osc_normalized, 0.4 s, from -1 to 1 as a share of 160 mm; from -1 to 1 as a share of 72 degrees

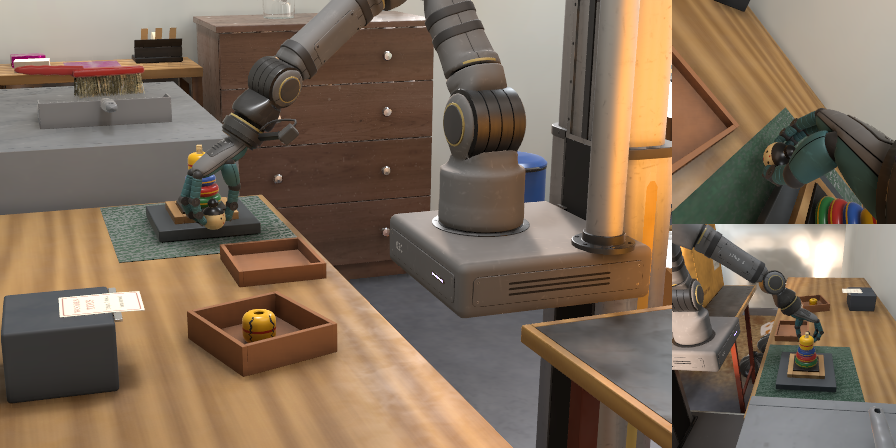R 468 -45 48, 0 0 -100, 99 12 0, 28, tips 13 19 104, 20 58 105, 5 60 105. Base. Camera 727 1408 449, -28 -92 -27, -96 29 0

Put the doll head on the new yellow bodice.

[0.000, -0.074, 0.413, -0.002, 0.003, 0.212, 0.68, 0.000, 0.016, -0.006, 0.000, -0.008, -0.007, 0.000, 0.000, 0.000, 0.000, 0.000, 0.000]
